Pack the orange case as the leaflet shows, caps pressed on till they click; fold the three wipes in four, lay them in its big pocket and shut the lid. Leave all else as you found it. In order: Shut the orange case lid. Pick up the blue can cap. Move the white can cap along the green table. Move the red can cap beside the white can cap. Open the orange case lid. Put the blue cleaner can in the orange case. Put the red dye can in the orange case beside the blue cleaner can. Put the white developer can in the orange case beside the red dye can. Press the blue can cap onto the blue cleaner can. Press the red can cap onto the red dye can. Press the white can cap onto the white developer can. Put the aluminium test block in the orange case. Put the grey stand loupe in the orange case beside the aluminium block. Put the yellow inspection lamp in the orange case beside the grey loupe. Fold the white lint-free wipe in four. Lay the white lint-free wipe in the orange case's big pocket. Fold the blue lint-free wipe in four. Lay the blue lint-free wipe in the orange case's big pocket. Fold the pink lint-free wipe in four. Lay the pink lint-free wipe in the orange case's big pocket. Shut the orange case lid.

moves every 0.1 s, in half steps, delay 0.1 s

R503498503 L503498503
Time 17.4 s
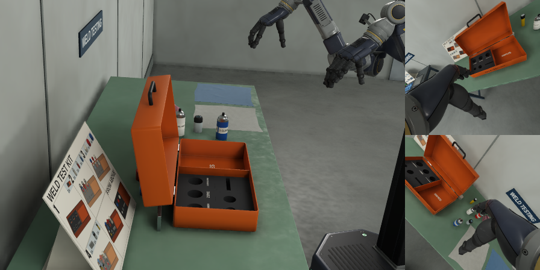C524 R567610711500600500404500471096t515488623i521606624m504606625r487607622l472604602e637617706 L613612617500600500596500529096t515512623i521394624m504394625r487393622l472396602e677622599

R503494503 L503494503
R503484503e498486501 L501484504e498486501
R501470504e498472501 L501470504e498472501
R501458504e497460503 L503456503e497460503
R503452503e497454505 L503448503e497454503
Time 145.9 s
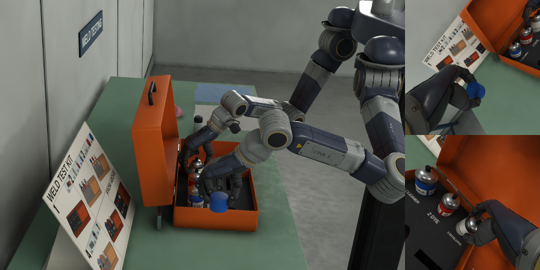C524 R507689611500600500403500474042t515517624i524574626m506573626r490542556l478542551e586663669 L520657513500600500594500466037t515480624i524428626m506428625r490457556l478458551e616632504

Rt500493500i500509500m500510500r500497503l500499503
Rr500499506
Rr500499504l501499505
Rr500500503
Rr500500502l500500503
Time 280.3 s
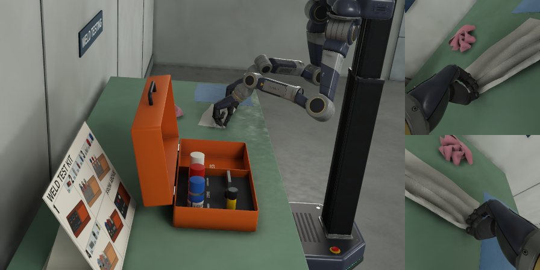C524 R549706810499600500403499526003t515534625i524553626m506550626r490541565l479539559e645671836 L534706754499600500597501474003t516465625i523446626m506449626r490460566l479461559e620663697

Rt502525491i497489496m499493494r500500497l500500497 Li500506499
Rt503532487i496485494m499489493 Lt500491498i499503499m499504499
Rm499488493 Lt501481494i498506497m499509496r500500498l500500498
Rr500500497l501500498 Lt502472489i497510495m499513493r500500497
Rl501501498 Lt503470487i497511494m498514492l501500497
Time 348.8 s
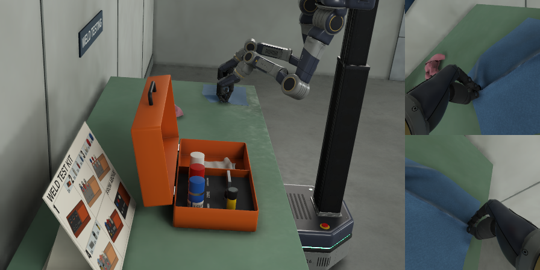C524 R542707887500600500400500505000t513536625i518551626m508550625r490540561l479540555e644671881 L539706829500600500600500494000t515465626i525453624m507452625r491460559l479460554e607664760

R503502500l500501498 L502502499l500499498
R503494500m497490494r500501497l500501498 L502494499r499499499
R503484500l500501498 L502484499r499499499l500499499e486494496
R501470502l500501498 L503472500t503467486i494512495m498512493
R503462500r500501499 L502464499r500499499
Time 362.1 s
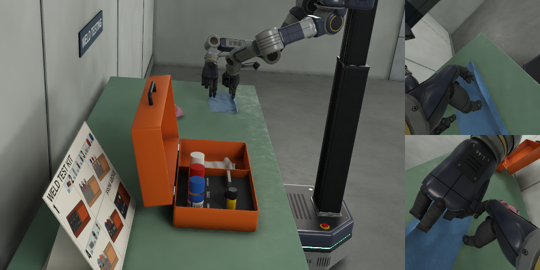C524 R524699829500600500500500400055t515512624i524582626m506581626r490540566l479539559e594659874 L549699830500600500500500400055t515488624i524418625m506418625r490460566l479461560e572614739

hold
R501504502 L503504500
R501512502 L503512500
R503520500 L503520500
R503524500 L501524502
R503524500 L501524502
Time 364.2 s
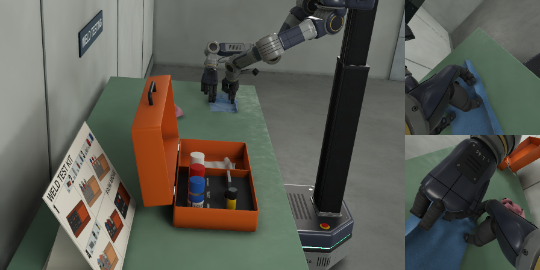C524 R524707829499600500500500400040t515518624i524574626m506572625r490540566l479539559e595659874 L549707830500600500500500400039t515481624i524427625m506428625r490460566l479461560e573620741

Rt500504500i500494500m500495500 Lt500496500i500505500m500505500
Rt500504500i500494500m500495500 Lt500496500i500505500m500505500
Rt500505500i500494500m500495500 Lt500496500i500505500m500505500
Rt500505500i500494500m500495500 Lt500496500i500505500m500505500
Rt500505500i500494500m500495500 Lt500495500i500505500m500505500
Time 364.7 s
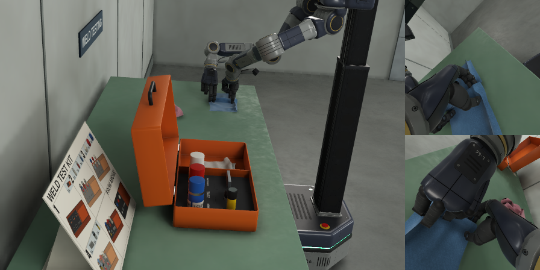C524 R524707829499600500500500400028t515523625i524567626m506565625r490540566l479539559e595659874 L549707830500600500500500400029t515477624i524433625m506434625r490460566l479461560e573620741

Rt500505500i500494500m500495500 Lt500495500i500505500m500505500
Rt500505500i500494500m500495500 Lt500495500i500505500m500505500
Rt500505500i500494500m500495500 Lt500495500i500505500m500505500
Rt500505500i500494500m500495500 Lt500495500i500505500m500505500
Rt500506500i500494500m500495500 Lt500494500i500505500m500505500
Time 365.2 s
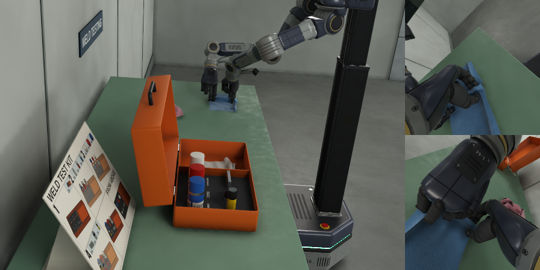C524 R524707829499600500500500400014t515530625i524558626m506558626r490540566l479539559e595659874 L549707830500600500500500400016t515472625i524440625m506441625r490460566l479461560e573620741

Rt500506500i500494500m500495500 Lt500494500i500505500m500505500
Rt500506500i500493500m500495500 Lt501493500i500505500m500505500
Rt500507500i500493499m500494500 Lt501493500i500506500m500506500
Rt500508499i499497499m500494499 Lt501492499i500506499m500506499
Lt501491499i499507499m500507499
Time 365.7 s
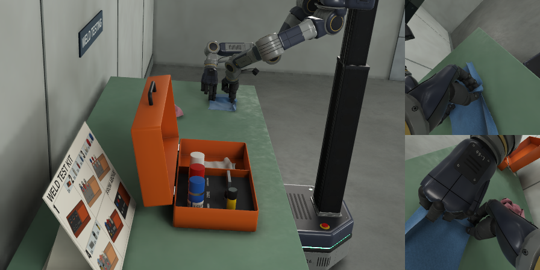C524 R524706829499600500500500400001t515535626i525552626m506550626r490540566l479539559e595659874 L549706830500600500500500400005t514467626i524446626m506447626r490460566l479461560e573619741

Rt500513496i497491497m500495497r500500499 Lt501492498i499504499m500503498
Rt501522492i496486495m499491495r500500497l500500498 Lt502482494i497508497m499508496r500500498l500500498
Rt503530487i495482493m498487492 Lt503472490i496513495m498513493r500500497l501500497
R504508502r500500497l501500497 Lt504469487i496513494m498516492
Rr500500497 Lt504469487m500515492r500500497l501499497
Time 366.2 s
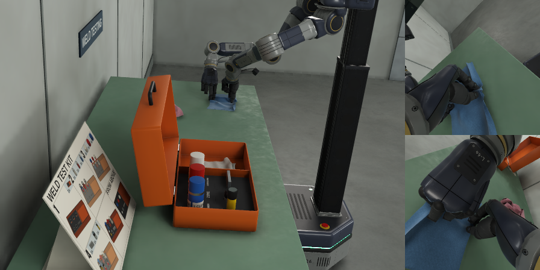C524 R524706829499600500500500400000t515537625i521550626m507548625r490540563l479539558e595659874 L549706830500600500500500400000t513464625i523451625m503449626r490460564l479461557e573619741

Ri499484493l501501497 Lr500500497
Rr500500497 Ll500500498
Rl500500498 Lr500500497l500500498
Rm498489493r500501497l500500498 Li498515494l500500498
Rl500500498 Lr500499497l500499498
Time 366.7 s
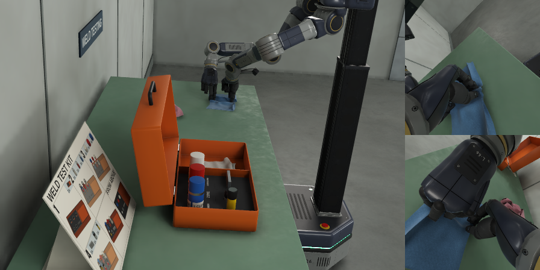C524 R524706829499600500500500400000t517537625i526549625m507548625r490540559l479540554e595659874 L549707830500600500500500400000t514463625i522449626m505449626r490460560l479460554e573619741

Rr500501498 L504504499l500499498
R504500502i493486494r500501498l500501499 L504498499
R504492502l500501499 L504490499r499499498l500499499
R503480500m500490494r500501499 L504478499l500499499e495480497
R501468502r499501499l500501499 L503468500e495474494
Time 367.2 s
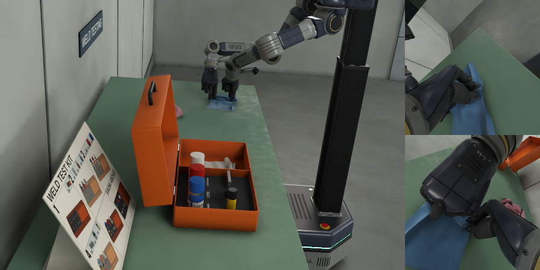C524 R525705829500600501500501400000t517538625i527548625m505546624r490542557l478541552e595659874 L549705830500600499500499400000t514463625i521449626m505450626r490458557l478459552e573619741

R501462502 L503464500r500498499e496476495
R503462500r499501499 L503464500e498478494
R503464500 L503464500e498478494
R501466502r500501500 L501466502e497482497
R501468502499500498500 L501468502e499484496
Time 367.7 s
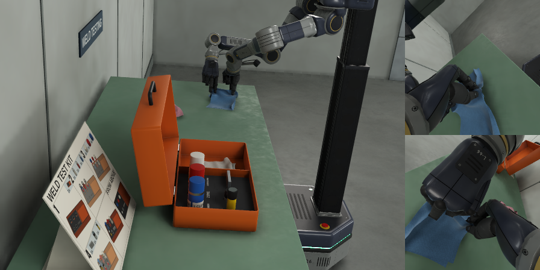C524 R525696829500600501500501400000t517538625i527548625m505546624r489543556l478542551e594659874 L549696829500600499500499400000t514463625i521449626m505450626r490457556l478458551e572611739

R501472502i493487494 L503472500e501486494
R501478502 L503480500e500492497
R501484502 L504486502e498494501
R501492502i501482492 L503492500e498496501
hold
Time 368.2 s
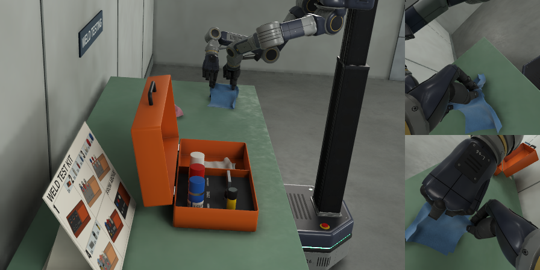C524 R525690830500600500500500400000t516538625i517553626m505546624r490543556l478542551e593658873 L549690830500600499500499400000t514463625i521449626m505450626r490457556l478458551e572607738

R503498500
Ri497482492 L501498502
hold
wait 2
R503502500 L503500503
hold
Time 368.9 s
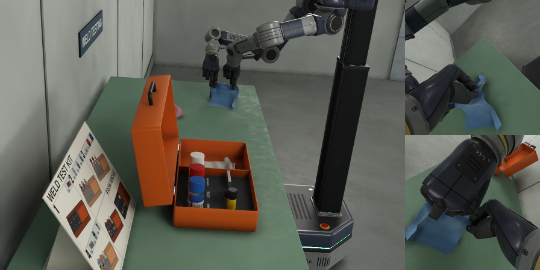C524 R525690829500600500500500400000t517539625i523552626m505545624r490543556l478542551e592658873 L549690830500600499500499400000t514463625i521449626m505450626r490457556l478458551e572607738

hold
R501498502
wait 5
R503488500 L501490502
R501478502 L501478502
R501468502 L500466500
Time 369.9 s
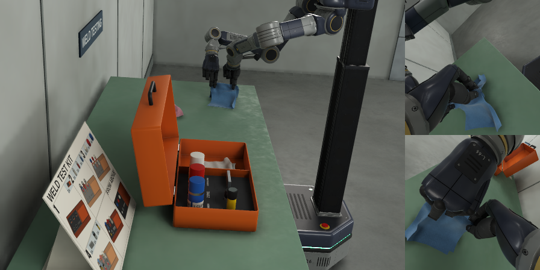C524 R525689830500600500500500400000t517539625i522552626m505545624r490543556l478542551e592658873 L549689830500600499500499400000t514463625i521449626m505450626r490457556l478458551e572606738

R501460502 L501460502e501478494
R500456500 L500458500e501474494
R500456500 L501458502e500478497
R498458501 L498458501e500476497
R498458501 L498458501e502482496
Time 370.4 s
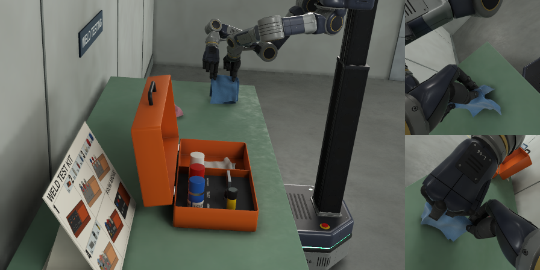C524 R524679830500600500500500400000t517539625i522552626m505545624r490543556l478542551e589655873 L548679830500600500500500400000t514463625i521449626m505450626r490457556l478458551e572600736

R498462501 L498462501e502486496
R497466500 L499468498e500486497
R498476501e492490499 L500476500e502488499
R500484500e491494495 L500484500e500492500
R501490502 L500490503
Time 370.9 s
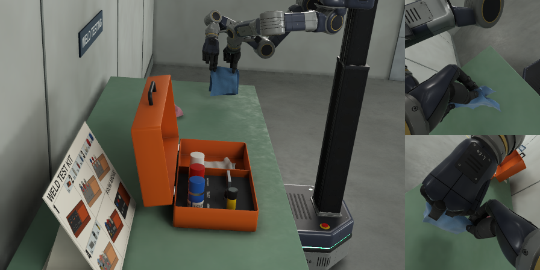C524 R523670830500600500500500400000t517539625i522552626m505545624r490543556l478542551e586652872 L547670830500600500500500400000t514463625i521449626m505450626r490457556l478458551e572595736

hold
hold
L503500500
hold
hold
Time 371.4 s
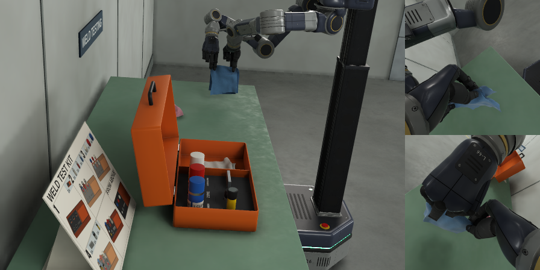C524 R523669830500600500500500400000t517539625i522552626m505545624r490543556l478542551e585652871 L547668830500600499500499400000t514463625i521449626m505450626r490457556l478458551e572594736

hold
hold
hold
hold
hold
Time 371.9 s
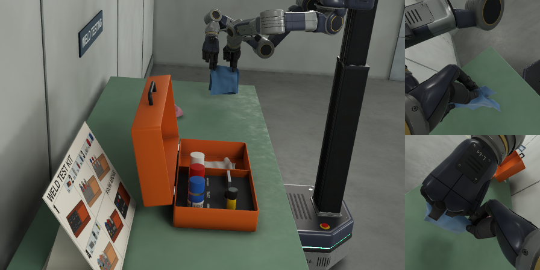C524 R523669830500600500500500400000t517539625i522552626m505545624r490543556l478542551e585652871 L547668830500600499500499400000t514463625i521449626m505450626r490457556l478458551e572594736

hold
hold
hold
hold
hold
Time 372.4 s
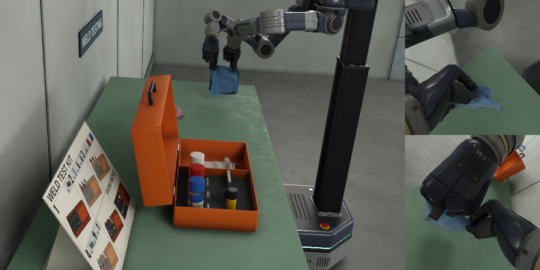C524 R523669830500600500500500400000t517539625i522552626m505545624r490543556l478542551e585652871 L547668830500600499500499400000t514463625i521449626m505450626r490457556l478458551e572594736

hold
hold
hold
B500502500
B501507500
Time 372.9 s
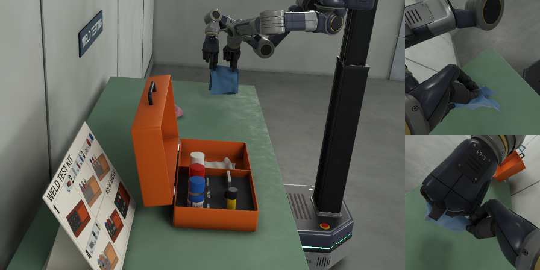C524 R523669830500600500500500400000t517539625i522552626m505545624r490543556l478542551e585652871 L547668830500600499500499400000t514463625i521449626m505450626r490457556l478458551e572594736

B501514500
B501521500
L502500493503500500500 B502528500
B503534500
B503539500
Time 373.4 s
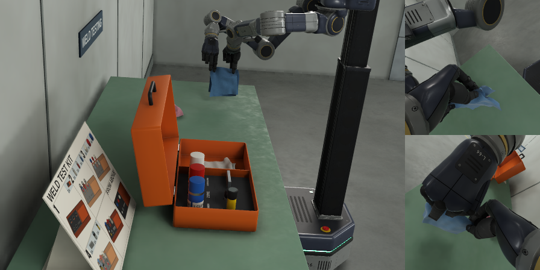C524 R522669821500600500500500400000t517539625i522552626m505545624r490543556l478542551e585652863 L547669822500600500500500400000t514463625i522449626m505450626r490457556l478458551e572595727

B504545500
B504550500
B504555500
B504558500
B505561500
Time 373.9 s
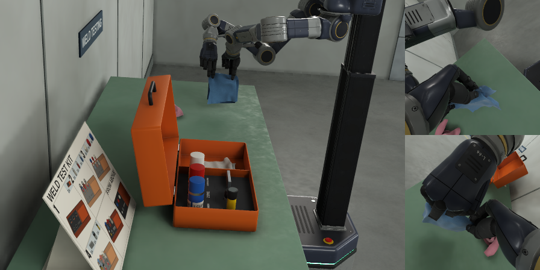C524 R520669796500600500500500400000t517539625i522552626m505545624r490543556l478542551e582652837 L544669796500600500500500400000t514463625i522449626m505450626r490457556l478458551e570595701

B505564500
B505566500
B506567500
L503498500 B506568500
B505567500
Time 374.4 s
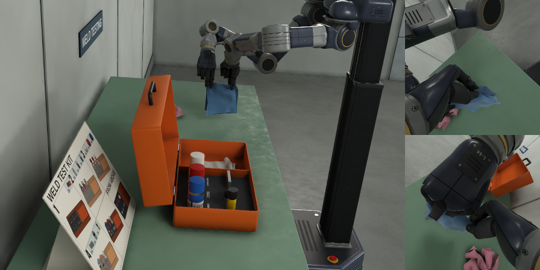C524 R517669756500600500500500400000t517539625i522552626m505545624r490543556l478542551e579652794 L541669757500600500500500400000t514463625i521449626m505450626r490457556l478458551e566595658

B505566500
B505565500
B505562499
B505558499
B504555500
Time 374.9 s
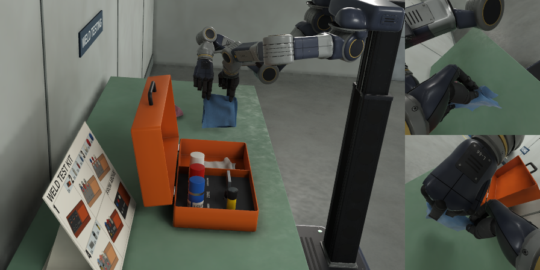C524 R514669724500600500500500400000t517539625i522552626m505545624r490543556l478542551e577652766 L539668724500600501500501400000t514463625i521449626m505450626r490457556l478458551e564595630

B504551500
B504546500
B503541500
B502535500
B502528500
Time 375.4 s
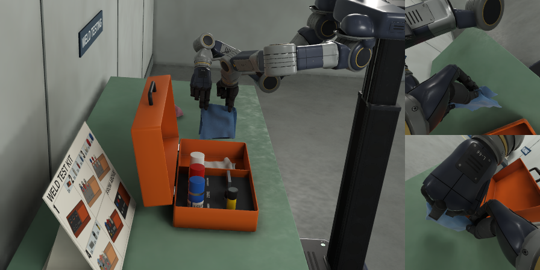C524 R512669697500600500500500400000t517539625i522552626m505545624r490543556l478542551e574652739 L536669697500600501500501400000t514463625i521449626m505450626r490457556l478458551e561595603

B502522500
B501515500
B501508500
hold
hold
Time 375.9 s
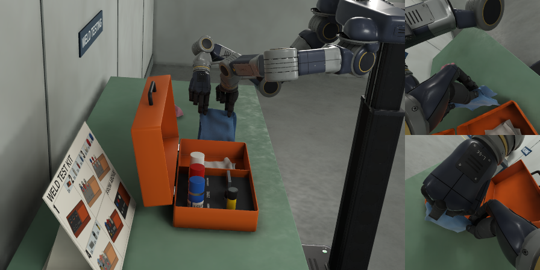C524 R511669686500600500500500400000t517539625i522552626m505545624r490543556l478542551e573652728 L535669686500600501500501400000t514463625i521449626m505450626r490457556l478458551e560595592

hold
hold
hold
hold
hold
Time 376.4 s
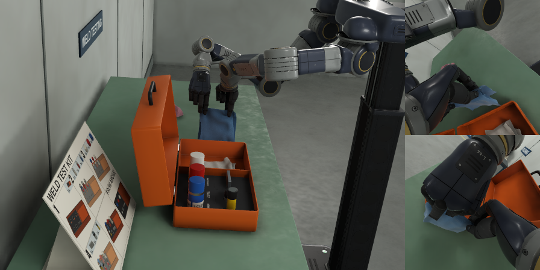C524 R511669687500600500500500400000t517539625i522552626m505545624r490543556l478542551e573652728 L535668687500600500500500400000t514463625i521449626m505450626r490457556l478458551e561595592

hold
hold
hold
hold
R504508499 L504508499
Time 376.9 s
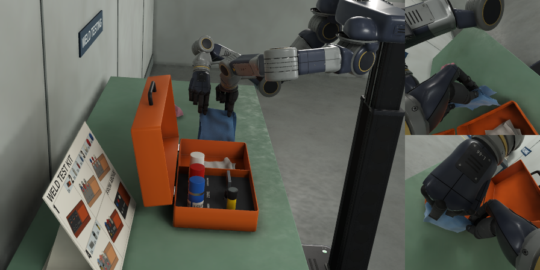C524 R511669687500600500500500400000t517539625i522552626m505545624r490543556l478542551e573652728 L535669687500600500500500400000t514463625i521449626m505450626r490457556l478458551e561595592

R506516495 L506516495
R507524489 L508524491
R506526485 L507528486
R505522478 L508522478
R504514471 L504514471
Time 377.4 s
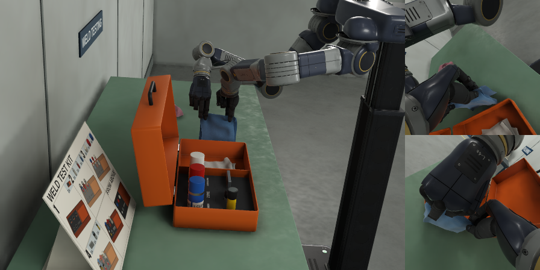C524 R512674684500600500500500400000t517539625i522552626m505545624r490543556l478542551e575653728 L536674685500600500500500400000t514463625i521449626m505450626r490457556l478458551e561598591

R505508465 L503510466e516502479
R503506463 L503508463e519502476
R502506465 L502506462
R501506463 L503508463
R502510465 L502512465
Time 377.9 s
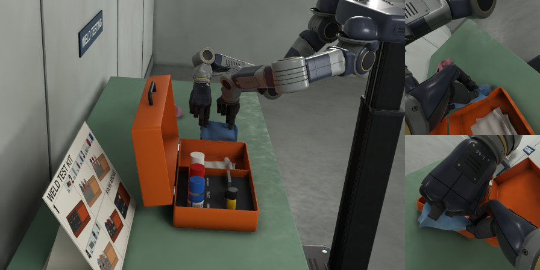C524 R512677675500600500500500400000t517539625i522552626m505545624r490543556l478542551e576652725 L537677675500600501500501400000t514463625i521449626m505450626r490457556l478458551e567600584

R503514469 L502516467
R503520472 L501520470
R503524472 L503524472
R501526473 L504526473e514512488
R502526475 L501526473
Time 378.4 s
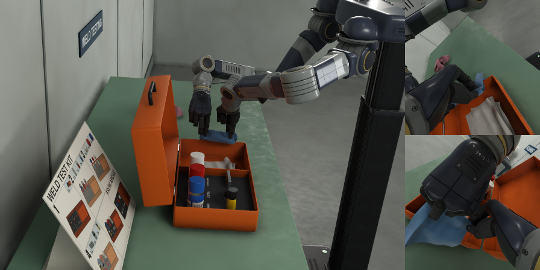C524 R512682666500600500500500400000t517539625i522552626m505545624r490543556l478542551e576652721 L537682666500600501500501400000t514463625i521449626m505450626r490457556l478458551e573605578

R502526475 L501526476
R502528477 L502528477
R503530479 L502530477
R503530479 L502530477
R501528479 L503530479
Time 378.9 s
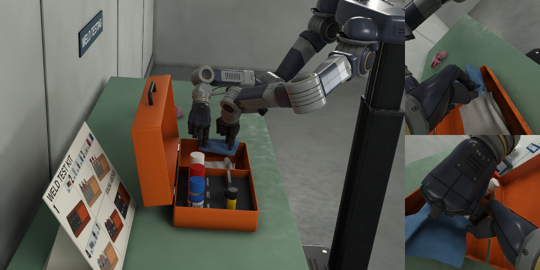C524 R512690658500600500500500400000t517539625i522552626m505545624r490543556l478542551e576651719 L537690659500600501500501400000t514463625i521449626m505450626r490457556l478458551e577610576

R502526477 L503526479
R503518472 L501520473e513512494
R503512469 L502512467e515502490
R502506467 L502508465e517502489
R502504465 L502506465e521506488
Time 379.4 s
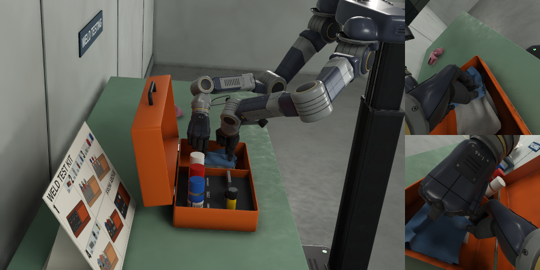C524 R512696651500600500500500400000t517539625i522552626m505545624r490543556l478542551e575649715 L537696651500600501500501400000t514463625i521449626m505450626r490457556l478458551e582614574

R502504462 L502504462
R503504463 L501504463
R503502469 L502504467
R501502473 L501502473
R501500479 L502502480
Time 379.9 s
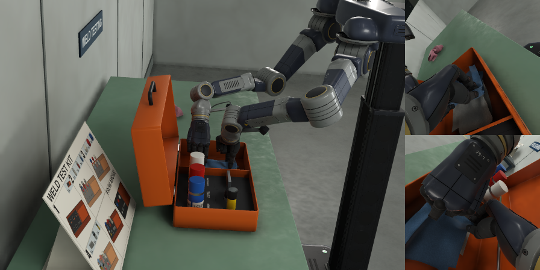C524 R512698641500600501500501400000t517539625i522552626m505545624r490543556l478542551e573643709 L537698641500600501500501400000t514463625i521449626m505450626r490457556l478458551e588616570

R503500487 L503500487
R503498495 L502500493
hold
hold
hold
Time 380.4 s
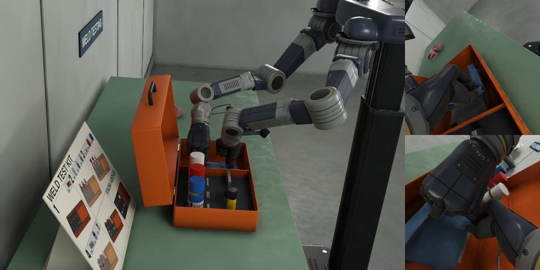C524 R512698637500600500500500400000t517539625i522552626m505545624r490543556l478542551e572641707 L537699637500600501500501400000t514463625i521449626m505450626r490457556l478458551e590616569

hold
hold
hold
R503496503
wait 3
Rt501523490i497485494m500494496l500500501 Lt503474489i499512495m500511494r500501501
R503498503t499509496i500497498m501505500r500500503l501498502 Lt502488495i501501499m501499497r500502503l501502502
Rt498492499i502511500m501517501r500498505l501498504 Lt501505499i502488500m500486500r500501505l501502506
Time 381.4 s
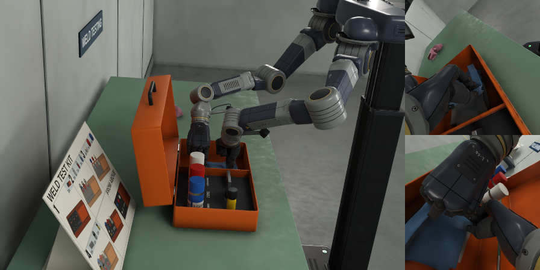C524 R512698637500600500500500400000t517539625i521553626m504545623r490543556l478542551e572641707 L537699637500600500500500400000t515463625i523448626m507450626r490457556l478458551e590616569

Rt498486500i502515500m502521502r500497508l501498507 Lt499512499i501484499m499484499r500502506l500502505
Rt498483501i501517500m502521502 Lt499515500i500483498m499483500r500501504
Rt499490501i500509499m501510501r500499505 Lt499510500i500490499m499491500r500500502l500500502
Rt500497500l500500502 Lt500503500i500497500m500497500r500500502
Lm500501501r500500502l501500502
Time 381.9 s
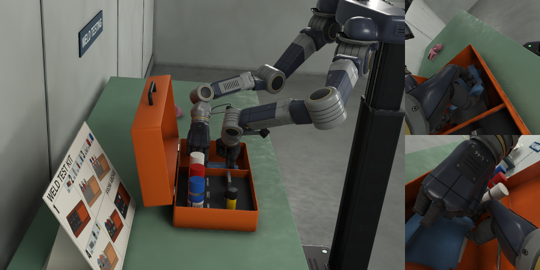C524 R512698637500600500500500400030t515525624i523569625m506569625r490540566l479539559e572641707 L537699637500600500500500400030t515475624i524431625m506431625r490459563l478461557e590616569

Ri500499500m500499500 Lr500500502
Lr500500502l500500502
hold
Ll500500501
Lr500501501
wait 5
R503486503 L503484503
R503470503 L503468503e496476495
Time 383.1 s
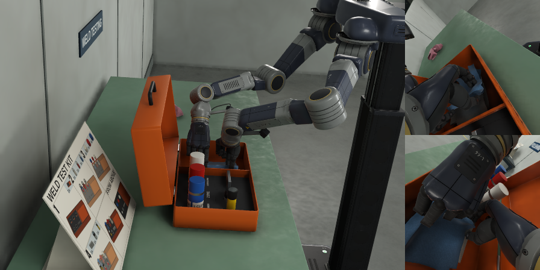C524 R512698637500600500500500400029t515525624i523568625m506568625r490540566l478539559e572641707 L537698637500600500500500400028t515475624i524431625m506432626r490460566l478461560e590616569

R502454506 L504456502
R505446509 L505448503
R504444515 L505444506
R507446520 L506446508e502468493
R506448526 L510448509e502464493
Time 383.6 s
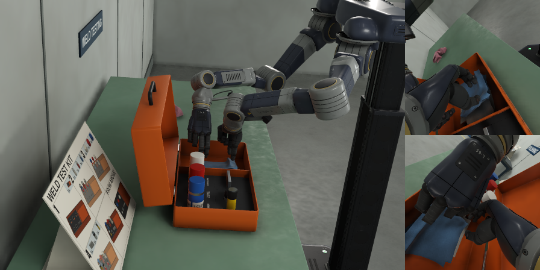C524 R512685639500600500500500400029t515525624i523568625m506568625r490540566l478539559e572642708 L537685638500600500500500400028t515475624i524431625m506432626r490460566l478461560e591609567

R507448530 L510448512e503470495
R507448533500498500500 L510450512e500470497
R507450533 L510452512
R507456530 L509456511
R506462523 L510460509
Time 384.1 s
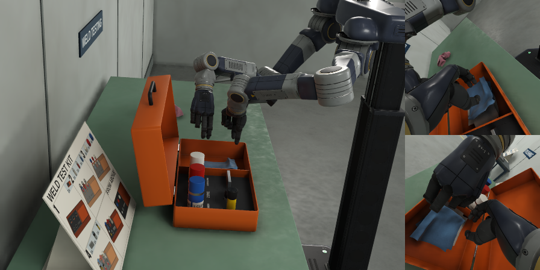C524 R514672647499600500500500400029t515525624i523568625m506568625r490540566l478539559e572644712 L540672641500600500500500400028t515475624i524431625m506432626r490460566l478461560e592600566

R505472519 L508470506
R504478515 L505480506
L504490505
R503496503
hold
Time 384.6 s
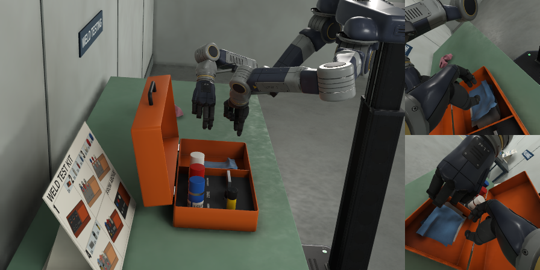C524 R514666651500600500500500400029t515525624i523568625m506568625r490540566l478539559e571644713 L541666642500600500500500400028t515475624i524431625m506432626r490460566l478461560e593596565

hold
B500498500
B501491500
B501480500
B502469500
L502496512 B503460501
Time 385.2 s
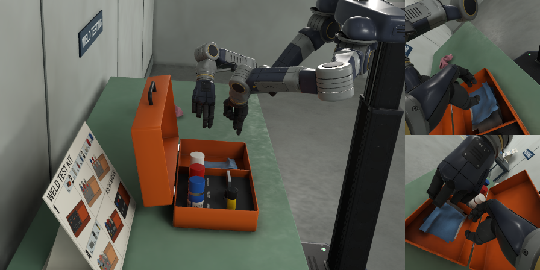C524 R514666658500600501500501400029t515525624i523568625m506568625r490540566l478539559e571644721 L540666649500600501500501400028t515475624i524431625m506432626r490460566l478461560e592596573

B504452501
B504446500
B504440500
R503498500 B504436501
B504434501
